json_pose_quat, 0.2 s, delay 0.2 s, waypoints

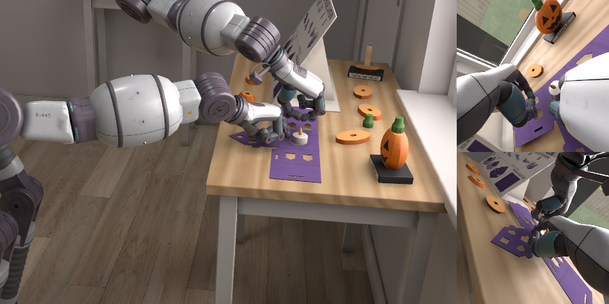R 739 -18 -9, 27 17 -95, 70 63 32, 0, tips 44 96 117, 41 133 150, 8 50 81. L 817 94 34, 4 33 -94, -100 0 -4, 0, tips 24 -49 133, 28 -64 135, 9 -54 87. Base. Camera 731 -1394 635, -6 90 -43, 100 9 5
{"right": {"position": [0.739, -0.018, -0.009], "rotation": [0.088, 0.405, 0.900, 0.136], "gripper": 0.000, "thumb": [0.044, 0.096, 0.117], "index": [0.041, 0.133, 0.150], "middle": [0.008, 0.050, 0.081]}, "left": {"position": [0.817, 0.094, 0.034], "rotation": [0.132, -0.699, 0.695, 0.105], "gripper": 0.000, "thumb": [0.024, -0.049, 0.133], "index": [0.028, -0.064, 0.135], "middle": [0.009, -0.054, 0.087]}, "base": [0.000, 0.000, 0.000]}

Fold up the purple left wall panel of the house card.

{"right": {"position": [0.738, -0.019, -0.015], "rotation": [0.086, 0.404, 0.901, 0.130], "thumb": [0.044, 0.097, 0.118], "index": [0.040, 0.131, 0.151]}, "left": {"position": [0.817, 0.103, 0.029], "rotation": [0.067, -0.703, 0.706, 0.042], "gripper": 0.008, "thumb": [0.024, -0.037, 0.134], "index": [0.026, -0.079, 0.135], "middle": [0.008, -0.054, 0.093]}}
